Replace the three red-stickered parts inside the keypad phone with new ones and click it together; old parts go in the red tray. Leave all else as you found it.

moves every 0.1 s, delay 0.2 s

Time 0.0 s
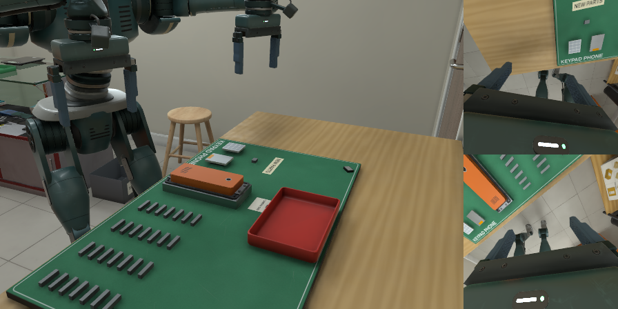C524 R446554412501600500426500433110e372511415 L519551496500600501426501433110e526512569

hold
B500499502
B500498508
B501496517
B502494526
B502493535
B502491543
B503489550
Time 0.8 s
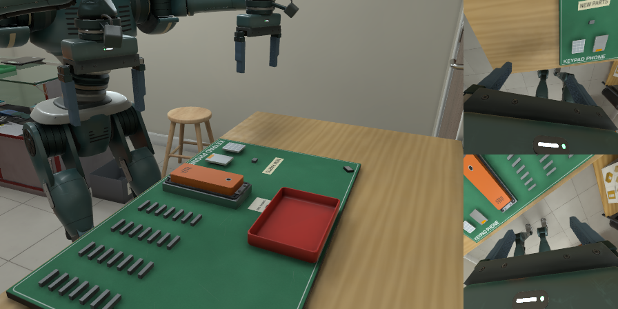C524 R451554413500600500429500430110e377511413 L520551501500600501429501429110e523512573

B503487556
B504486562
B504485568
B505484572
B505483576
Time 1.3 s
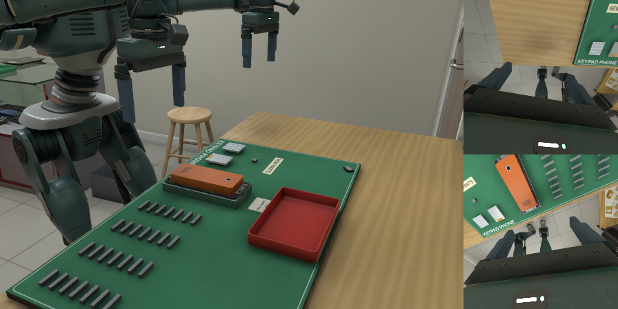C524 R471554420500600500444500417110e398511406 L522551520500600501444501417110e511512592

B505483579
B505482582
B505482582
B505482583
B505482582
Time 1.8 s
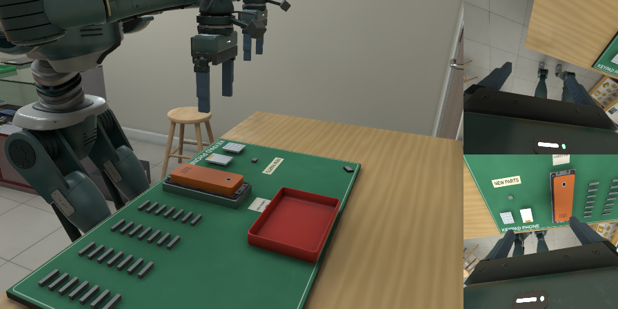C524 R498554438500600500469500405110e432511403 L518551548500600501470501405110e487512614

B505482581
B505483578
B505484575
B505485570
B504486565
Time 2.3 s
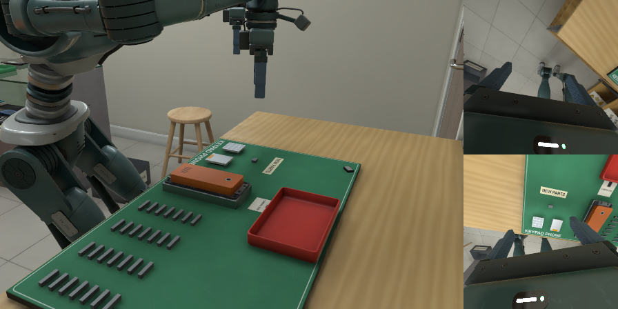C524 R519554464500600500500500400110e467511411 L505551575500600501500501400110e456512629

B503487559
B503488553
B503489546
B502491538
B502493531
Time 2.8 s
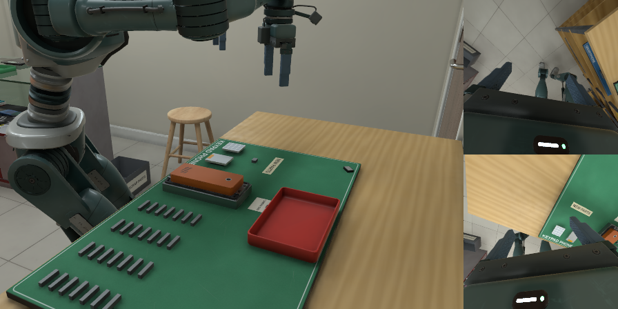C524 R530554489500600500523500403110e492511425 L490551593500600500524501403110e429512633

B501496522
B501498513
hold
hold
R499501498500500500460 B500500500
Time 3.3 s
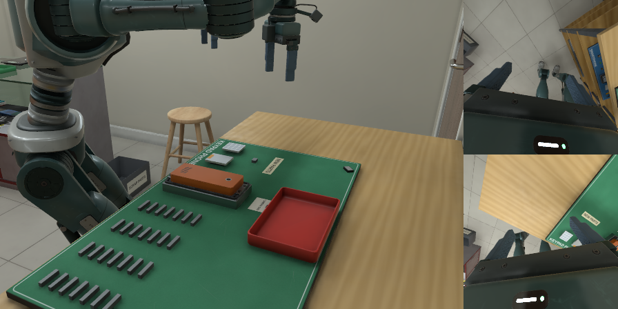C524 R533554500500600500533500406110e501511432 L482551599499600500534501406110e418512633

R495503489500503500460
R489506478500506500460
R483510465500509500500
R478513456500512500500
R476514452500513501462
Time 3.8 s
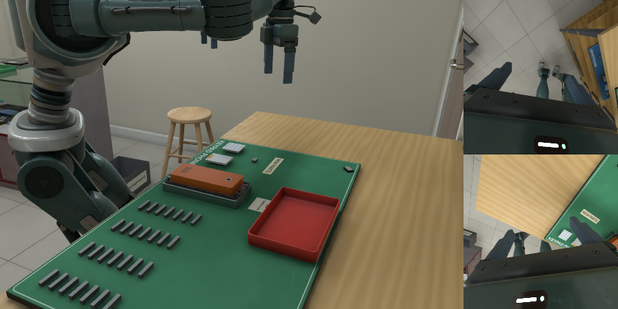C524 R530555495500600500529500404110e500512427 L482551599499600500534501406110e418512633

R476514451500513501500
R476514451500513501500
R476514451500513500500
R476514451499513500500
R476514451499514501500
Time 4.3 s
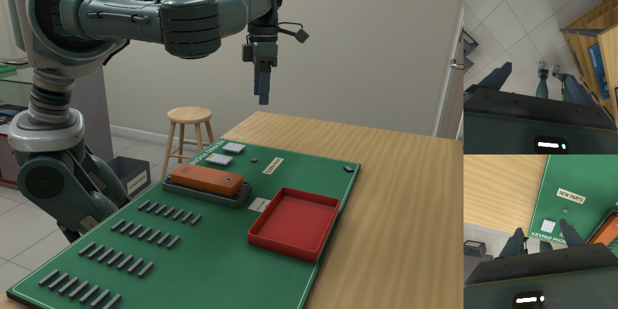C524 R518563470500600501506501400068e485516402 L482551599499600500534501406110e418512633

R476514451500514501500
R476515451500513501500
R476514451500513500500
R476514452500513500500
R477514453499513501500e449494485
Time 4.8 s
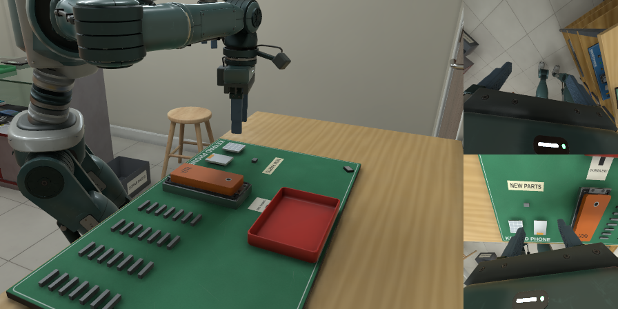C524 R506571443500600501481501402066e460515383 L482551599499600500534501406110e418512633

R479514456499512501500
R485516468500508500500
R491518482500504500500
R497513493500502500500
R500507498
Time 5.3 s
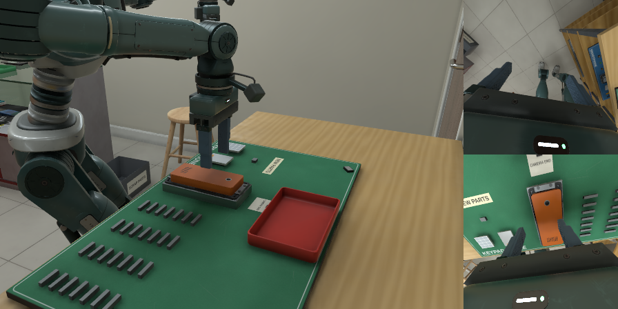C524 R495579420500600501460501408066e435512376 L482551599499600500534501406110e418512633

hold
hold
hold
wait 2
R495501499500501500500
R491502498
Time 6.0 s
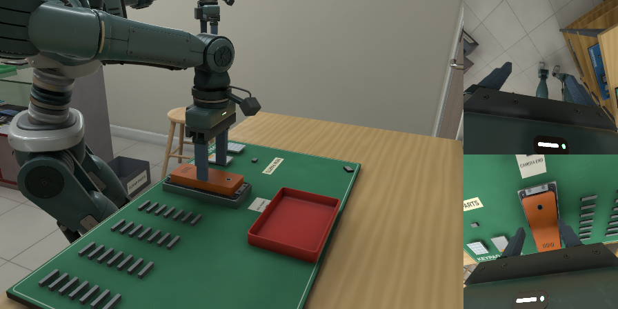C524 R494583418500600501459501409066e434511376 L482551599499600501534501406110e418512633

R492505498500501500500
R497508500
R500509500
R500508500
hold
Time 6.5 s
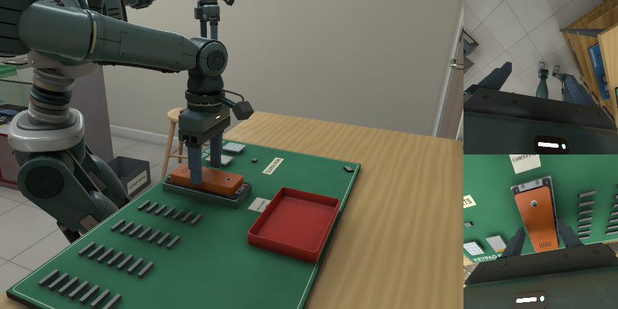C524 R491585418500600501457501410066e431511376 L482551599499600500534501406110e418512633

R500501500
hold
R500500500500500500476
hold
hold
hold
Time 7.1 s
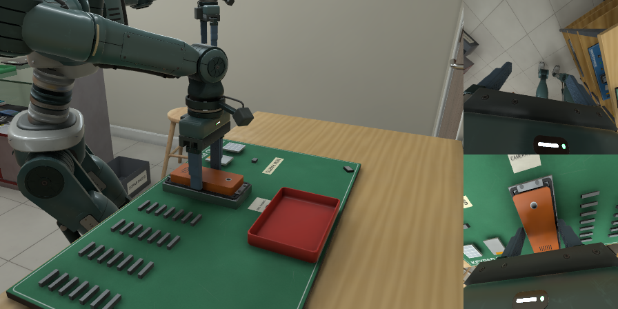C524 R491587418500600501457501410066e432511376 L482551599499600501534501406110e418512633

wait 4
R500497500
R500494500
R500492500
R500489500
R500492500
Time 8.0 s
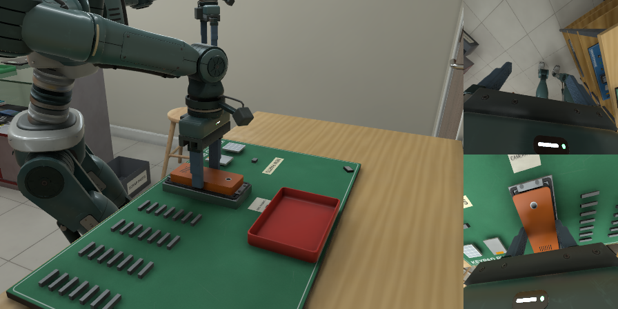C524 R491587418500600501457501410055e432511376 L482551599499600501534501406110e418512633

R500495500
R500497500
hold
hold
hold
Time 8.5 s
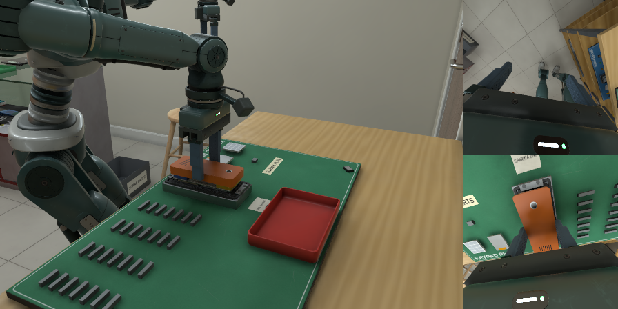C524 R491583418500600501457501409055e431510376 L482551599499600501534501406110e418512633

hold
R497494495
R493490488e484501500
R485492476e470499501
R478498466e459495503
R473500459e454492506
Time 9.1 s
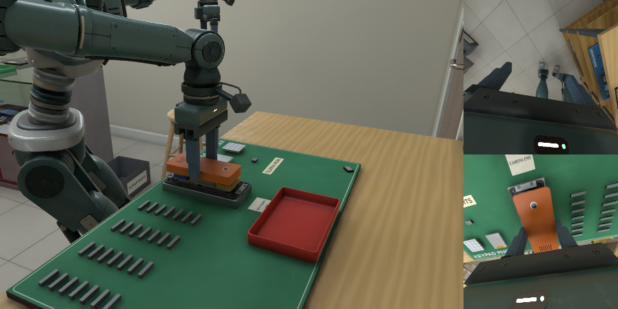C524 R489580414500600501458501409055e427510376 L482551599499600500534501406110e418512633

R472500457e456493509
R472500456e460493511
R473502457e466496511
R476510462e475498509
R481520469e484501506
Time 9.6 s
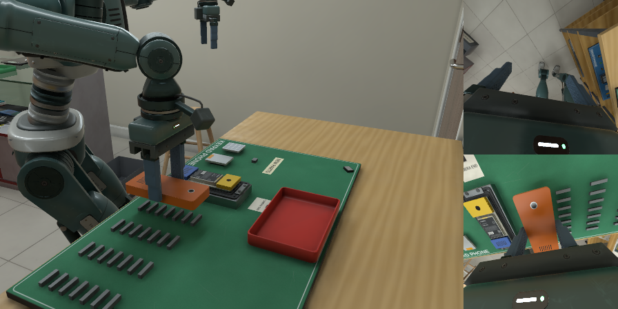C524 R475580391500600501457501410055e405507380 L482551599499600500534501406110e418512633

R488526481
R495525492
R499517498
R500508500
R500503501
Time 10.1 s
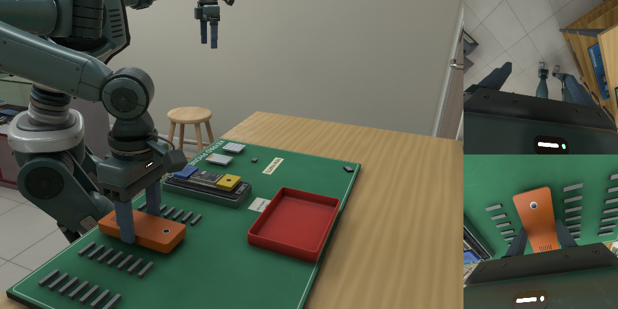C524 R468591380500600501457501410055e398508382 L482551599499600500534501406110e418512633

hold
hold
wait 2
R501500500500500500510
R501500500500500500509
hold
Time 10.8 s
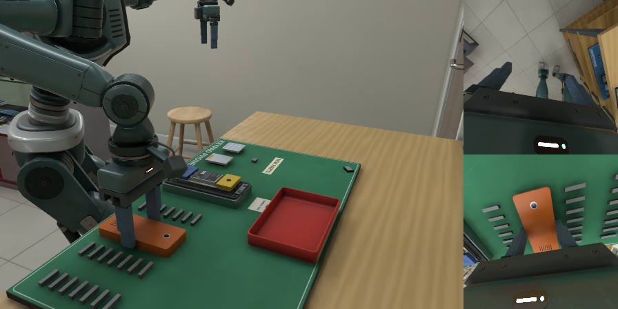C524 R468592380500600500457500409055e399508381 L482551599499600500534501406110e418512633

hold
R499497500
R499493500
R500487502
R502480504e495498502
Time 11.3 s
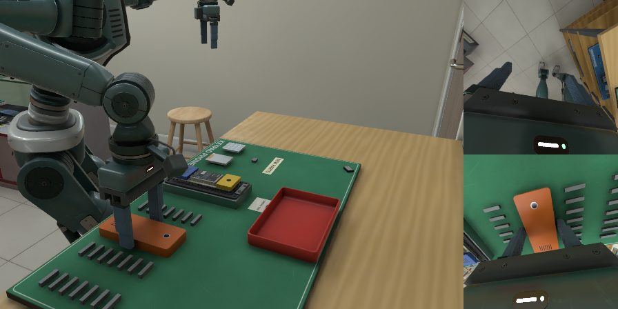C524 R468591380500600500457501410064e399508382 L482551599499600501534501406110e418512633

R505478513500500500492
R508482526
R512489538
R514495544e520503493
R515499546e525506491
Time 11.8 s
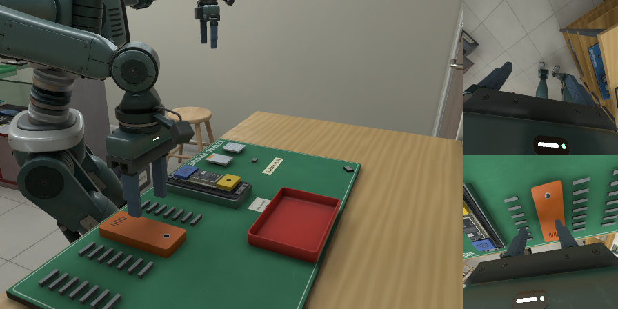C524 R471582388500600500457500410056e398506382 L482551599499600501534501406110e418512633

R515500547e529506490
R515500546e536506491
R514501544e538507492
R511501536
R508503524
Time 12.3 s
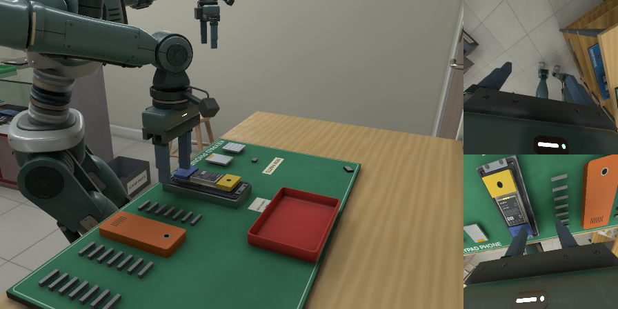C524 R478581413500600500458500409056e413508378 L482551599499600501534501406110e418512633

R504504513
R501504505
R500503501
hold
hold
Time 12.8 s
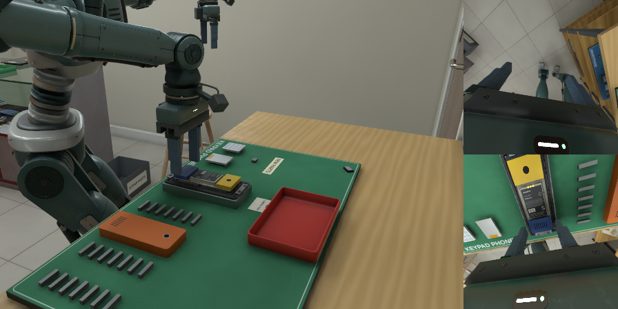C524 R481583422500600500457500410056e424510376 L482551599499600501534501406110e418512633

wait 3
R500503500
R501506500
R501507500
R500506500
hold
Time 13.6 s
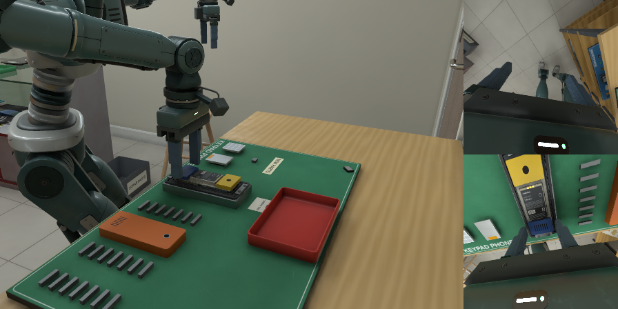C524 R481585422500600501457501410056e425510376 L482551599499600500534501406110e418512633

hold
R500500500500500500476
hold
hold
hold
R500500500
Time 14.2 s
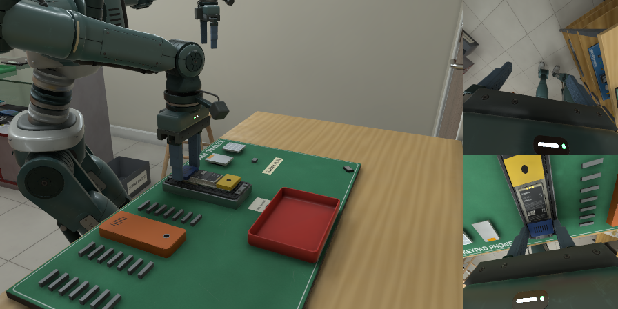C524 R481586422500600501457500410046e426510376 L482551599499600500534501406110e418512633

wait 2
R500498500
R500495500
R500493500
R500491500
R500489500
R500494500
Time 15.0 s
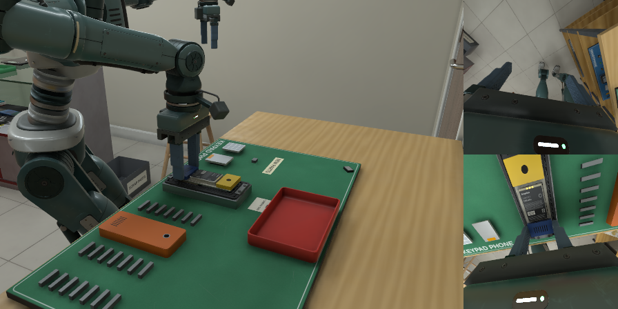C524 R481585422500600501457501410045e425510376 L482551599499600501534501406110e418512633

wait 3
R500500500
hold
hold
R507497504
R516496508
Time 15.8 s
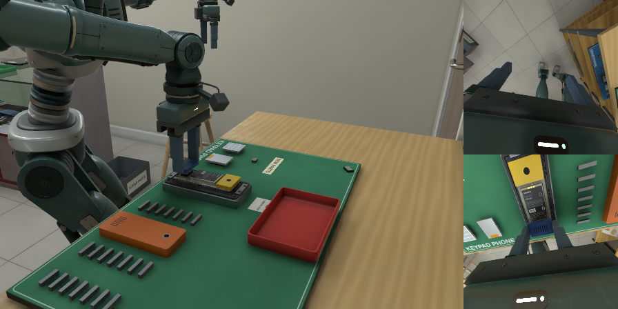C524 R481582422500600501457501410045e424510376 L482551599499600501534501406110e418512633

R530497515
R540501520
R542509521
R536518519500500499500
R522525512
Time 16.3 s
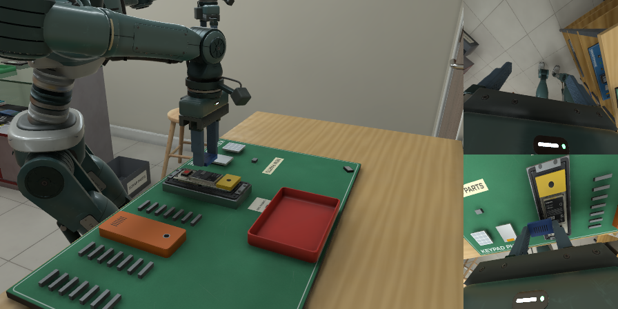C524 R493581428500600501457500410045e440512377 L482551599499600501534501406110e418512633

R510527505
R503519501
R500509499
hold
hold
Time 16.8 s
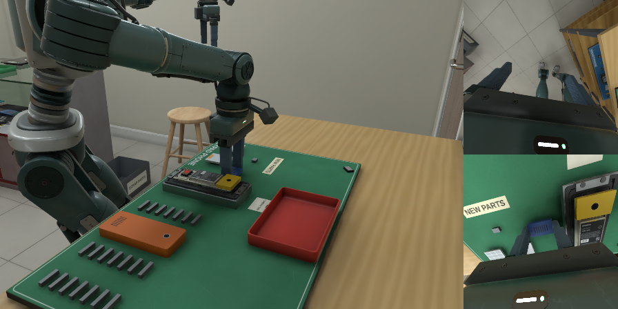C524 R504592434500600501457501410045e455516381 L482551599499600501534501406110e418512633

hold
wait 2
R500500500500500500510
R500500500500500500509
hold
hold
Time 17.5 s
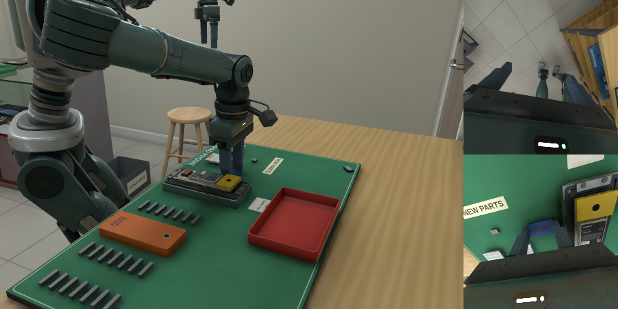C524 R503593434500600501457501410050e454516381 L482551599499600500534501406110e418512633

R500498500
R500494500
R500486499
R500477497
R499474489500500500503
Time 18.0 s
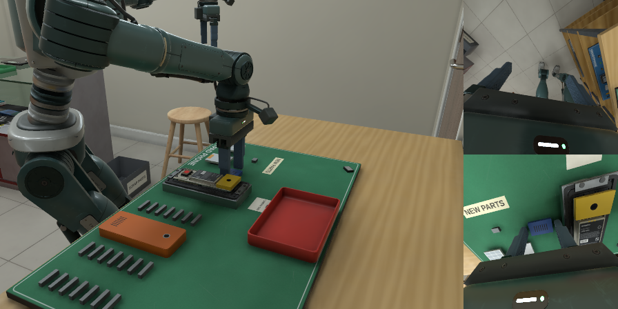C524 R503591434500600500457501410054e454516381 L482551599499600500534501406110e418512633

R498476475
R497483464e471497492
R497492458e471499494
R496501463e476499496
R497508475
